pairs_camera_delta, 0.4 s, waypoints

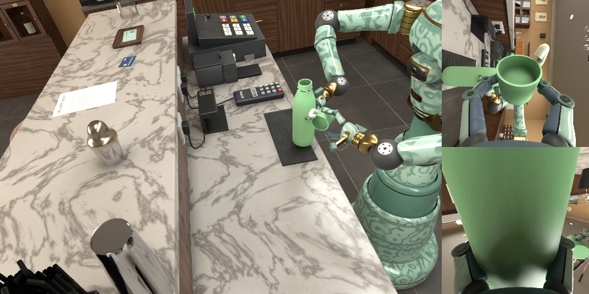R 252 -106 981, -79 56 -25, 56 50 -66, 52, tips 0 -34 95, 0 29 96. L 258 -68 778, -57 -49 66, -13 -74 -66, 38, tips 0 27 96, 0 -21 96. Camera 768, -15 -73 -67

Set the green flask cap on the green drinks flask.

R: position x=+0 y=+0 z=+0 rotation rx=+0.1 ry=+0.2 rz=+0.1 grip=-15 thumb thumb_x=+0 thumb_y=+38 thumb_z=-12 index index_x=+0 index_y=-47 index_z=-25 | L: position x=-8 y=-70 z=+30 rotation rx=+19.8 ry=+11.2 rz=-11.9 grip=-15 thumb thumb_x=+0 thumb_y=-36 thumb_z=-19 index index_x=+0 index_y=+43 index_z=-32
